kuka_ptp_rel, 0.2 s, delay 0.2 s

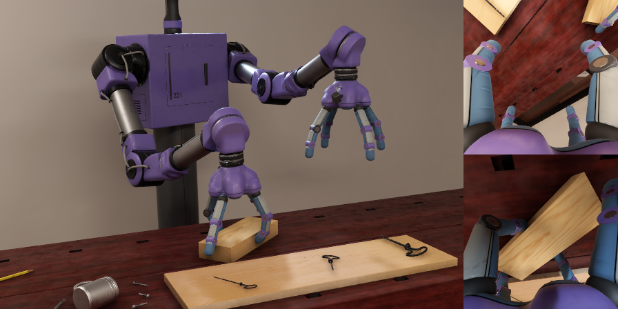R joints 33 8 83 76 -153 48, 650 -305 28, 3 7 -100, 96 29 5, 83, tips 0 -50 178, 139 0 164, 0 52 178, -139 0 164. L joints 70 -21 42 54 -150 148, 739 8 213, 0 0 -100, -36 -93 0, 195, tips 0 110 179, 110 0 179, 0 -110 179, -110 0 179. Camera 1701 -1287 490, -73 67 -18, 68 73 -3

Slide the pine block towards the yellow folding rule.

R: PTP_REL {A1 -1.06, A2 1.13, A3 2.51, A4 3.70, A5 -2.54, A6 4.54}
R: GRIP(68.2)
R: SET_index({index_x -5.0, index_y 0.0, index_z 2.7})
R: SET_ring({ring_x 4.5, ring_y 0.0, ring_z 2.4})
L: PTP_REL {A1 -0.02, A2 -0.02, A3 0.05, A4 0.02, A5 -0.06, A6 0.06}
